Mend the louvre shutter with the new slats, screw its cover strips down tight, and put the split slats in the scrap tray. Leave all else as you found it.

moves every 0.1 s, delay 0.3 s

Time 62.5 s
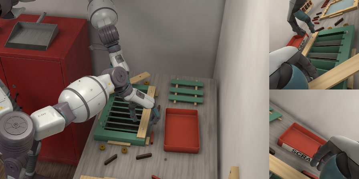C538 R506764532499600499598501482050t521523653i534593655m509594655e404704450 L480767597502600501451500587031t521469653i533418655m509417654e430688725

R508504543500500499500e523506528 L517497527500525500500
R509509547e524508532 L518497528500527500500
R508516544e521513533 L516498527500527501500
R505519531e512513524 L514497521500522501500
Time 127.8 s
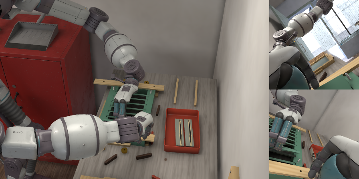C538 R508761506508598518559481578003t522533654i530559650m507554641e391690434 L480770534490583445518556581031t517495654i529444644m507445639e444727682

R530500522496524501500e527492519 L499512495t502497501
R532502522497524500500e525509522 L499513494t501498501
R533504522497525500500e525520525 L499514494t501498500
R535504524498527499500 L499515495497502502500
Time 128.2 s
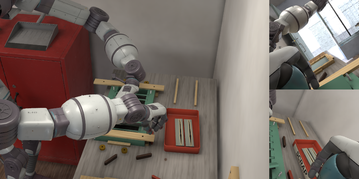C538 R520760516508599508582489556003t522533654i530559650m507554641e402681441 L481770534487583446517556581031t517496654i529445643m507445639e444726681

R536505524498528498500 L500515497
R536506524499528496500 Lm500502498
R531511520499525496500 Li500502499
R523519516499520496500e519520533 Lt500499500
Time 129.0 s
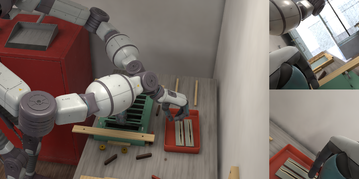C538 R544766533513599499599487493003t522533654i530559650m507554641e421696466 L481771534486583447517555582032t518497654i529445643m507445639e445727681

R501515499 L498511495
R501508499 Li500502499
hold
hold
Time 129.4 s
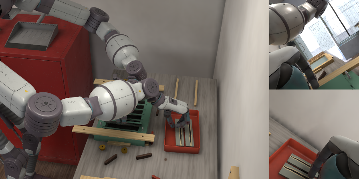C538 R545777534514599499598486489003t522533654i530559650m507554641e421702469 L481771534486583447517555582031t518498654i529446643m507446638e445727681

hold
Lt500499500i500503499m501502498
R501502498
R502503497
hold
Lm501502498
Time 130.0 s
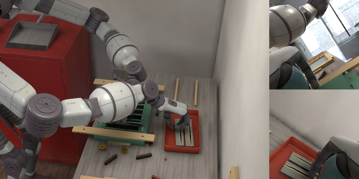C538 R545778534514599498598486489003t522533654i530559650m507554641e421702469 L481772534486583446517555582031t518498653i528446643m507446638e445727681

Lt500499501
hold
hold
Lt500499500m501502498
Rt500502500i500503501m500505504
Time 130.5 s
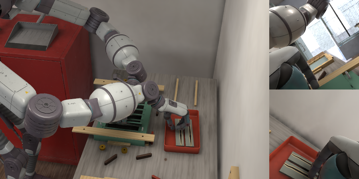C538 R545778533514599498598486489003t522533654i530559650m507554641e421703469 L481771534486583446517555582032t518498653i528447643m507447638e445727681

hold
Rm500505504
Rm500503503
hold
Rm499502502
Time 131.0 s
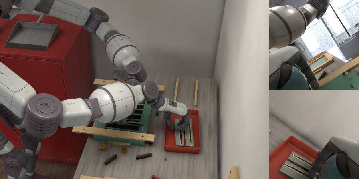C538 R545778533514599498598486489005t522534654i530562651m507558645e421703469 L481772534486583446517555582032t518499653i528447643m507447638e445727681

Rm499502502 Lt500499500
hold
Rm500501502
Rm500501502
hold
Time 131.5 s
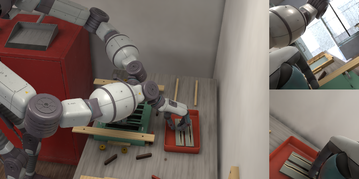C538 R545778533514599498598486489007t522535654i530562651m506562648e421703469 L481772534486583446517555582032t518499653i528447643m507447638e445727681

hold
Lt499506500i500501500m500501500
Lt498506500i500501500m500501500
Li500500499m500499500
Lt498507499i500499500m500499500
Lt497508498i500499500
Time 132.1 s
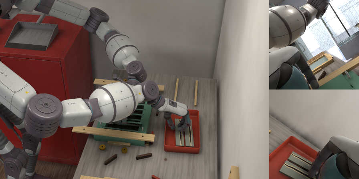C538 R545778533514599498598486489007t522535654i530562651m506563650e421703469 L481772534486583446517555582034t517501653i528447643m507447638e445727681

Lt497509498
L499511496497500501500t497509498
L500511497t496509498
Lt496509497
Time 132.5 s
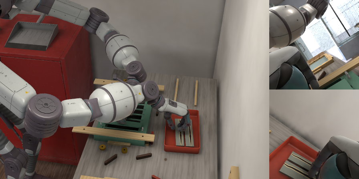C538 R545778533514599498598486489007t522535654i530562651m506563650e421703469 L481772534486583446517555581037t516504653i528447643m507446638e445727680

Lt495510497
hold
Lt498506498
hold
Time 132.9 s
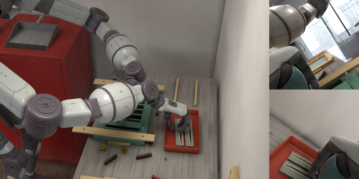C538 R545778533514599498598486489007t522535654i530562651m506563650e421703469 L481771533487583447517555582040t515506653i528447643m507446638e445727681

R502498499 L501510500
R502490499 L502507502t497506498
R502479499 L502503505
R501471500e502482493 L502497508t499504499
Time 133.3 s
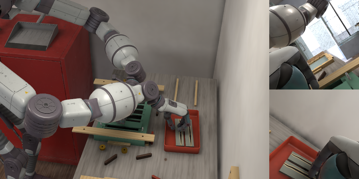C538 R545778533514599498598486489007t522535654i530562651m506563650e421702469 L480772533487584447516555582040t514507652i528447643m507446638e445727681

R496467500499496501500 L503488510
R488470499499492502500 L503477511
R486479499500491502500 L502476509e502489509
R492490499 L500486504e502491505
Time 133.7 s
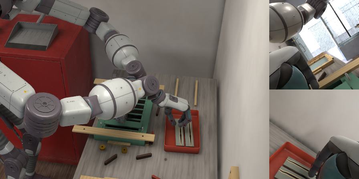C538 R545767533514599498599486491007t522535654i530562651m506563650e421696465 L481770535486582445517557581039t514505653i528447643m507446638e444727683

R498499499 L500497500
hold
hold
hold
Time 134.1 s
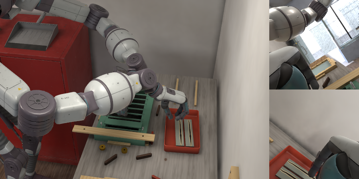C538 R541761533513599499599487499007t522535654i530562651m506563650e419692461 L481763538486582444517558580043t513510652i528447643m507446638e444724685

hold
R499500501 L498500500
R498500502
L499501501
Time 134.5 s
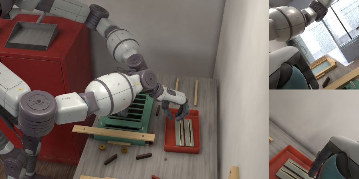C538 R541761532513599499599487499007t522535654i530562651m506563650e419692461 L482763538485582444517558580043t513510652i528447643m507446638e444724685

hold
hold
hold
R485498497499490502500t500505499i504514503m502513504 L501493505501500500500t508496501i501477509m498483509
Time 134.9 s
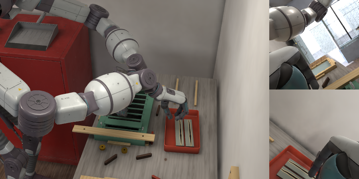C538 R541761533513599499599487499007t522535654i530562651m506563650e419692461 L481763538485582444517558580043t513510652i528447643m507446638e444724686

R469496495499480503500t500502499i504517503m502517504 L502487513503500499500t508492502i505460512m502460517
R459494491499473504500t499498500i503518503m503518504 L504486526507500498500t507490501
R455496492499471505500t499492500i501514501m502514501e475479468 L503494538510500498500t502489500e502471528
R454496492499471505500t500489500i500512500m501512500e476478471 L507499549512499497500t501489500e499467533
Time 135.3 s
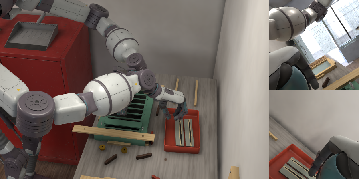C538 R536760532511599499599489512015t522538653i532573654m507573653e416690456 L482761540486583445517556581058t519506653i529427651m506430647e444722688

R454498494499471504500t500489500i500510500m500510500e476482474 L508502554513499497500t500489500e496468533
R454500493499471504500t500493500 L509502556514500497500t500489500e493469532
R453501492500471504500m500503500 L508504556514500497500t500488500e492471529
R453501492500471504500 L508503556515500497500t500488500e491472528
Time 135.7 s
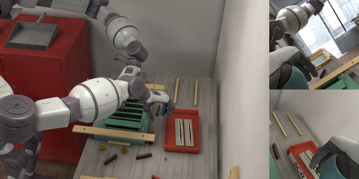C538 R517759529506600500587495549041t521527653i533589654m509589655e406683444 L484759559490591459518542589066t521493653i533407655m509407655e444709700

R451503492500470504500 L508504556515499497500t500494500e490474526
R450506493500470503500 L508505556515499497500t500495500e489476524
R451507492500471502500 L508505554514499497500t500498500i500502500m500502499e488479521
R453509493500473502500 L507508549513500497500t500499500i501500500m500500499e489483517
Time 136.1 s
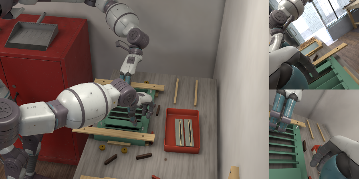C538 R498760526502600500560499580048t521524653i533592655m509592655e396681436 L487761582495597477518523596053t522480653i533407655m509407655e440698712

R457512493500475502500 L506512543511500497500t500499500e491488513
R469517496500482502500 L504516530508500498500i500499500m500499500
R483520497500490502500 L503518517505500499500
R494514499500496502500 L502512506503500500500
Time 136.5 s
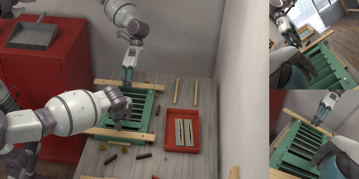C538 R479763523502600500527500596048t521524653i533592655m509592655e388684432 L490764603499600494518506598051t522478653i534407655m509407654e435691720

R498506499500498501500
hold
R499500500
hold
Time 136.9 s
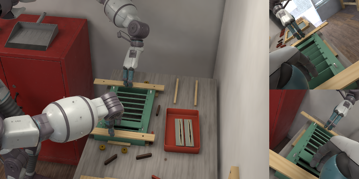C538 R475768522500600500517500598048t521524653i533592655m509592655e387687432 L491769608500600499517501598051t522478653i533407655m509407654e434691721

hold
hold
R501500500 L501501499
hold
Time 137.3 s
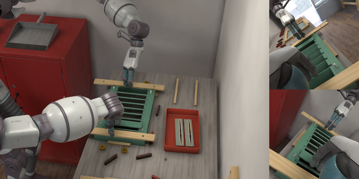C538 R474768522500600500517500599048t521524653i533592655m509592655e387687432 L491769608500600499518501598051t522478653i533407655m509407654e434691720

hold
hold
R505499490504500499500t500505500i500496500m500496500 Lt500497500i500503500m500503500
R511497478509500499500t500508500i500493500m500493500 L500499499t500495500i500505500m500504500
R518496461514500498500t500511500i500490500m500490500 L499498490m500504500
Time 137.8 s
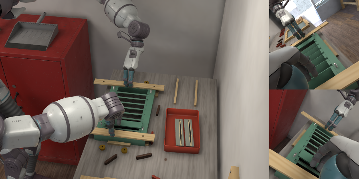C538 R475768522500600500517500599048t521524653i533592655m509592655e387687432 L491769608500600499518501598051t522478653i533407655m509407654e434691720

R523495452518500497500t500501500i500499500m500499500 L498497478i500501500m500501500
R526496446520501496500t500504499i500498499m500498499 L496496464t500494499i500502500m500502500
R526496448520501497500t500499500i500498500m500498500e496520504 L495495453t499499500i500501500m500501500e522504475
R522497459516500497500t500504500i500495500m500495500 L494494445t500497500i500502500m500502500e526505468
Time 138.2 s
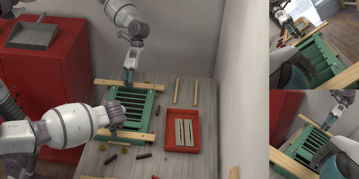C538 R480766513502599514516486598031t521533653i533584655m509584655e381693430 L491769606500600499518501598042t522474653i533411655m509411654e436692718

R516497472511500498500 L494495441t499502500i500499500m500500501e527506463
R508499486505500499500t500501500i500499500m500499500 L493497439t500501500i500499500e527508460
R503499495t500505499i500498499m500498499 L492498439e526508457
Rt500501500i500499500m500499500 L492500439500500499500e524508455
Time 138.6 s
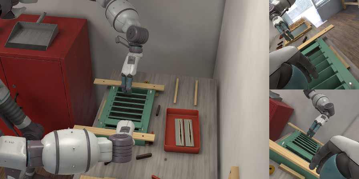C538 R490764495507592538516461591028t521534653i533581655m509582654e380700432 L489767586500600500518500598038t522471653i533413655m509412654e446695706

L493501439e522508453
Rt500504499i500498500m500498500 L493504443m500500499e519508454
Rt500500501i500499500m500499500 L494506449e516508458
Rt500502500 L496503461
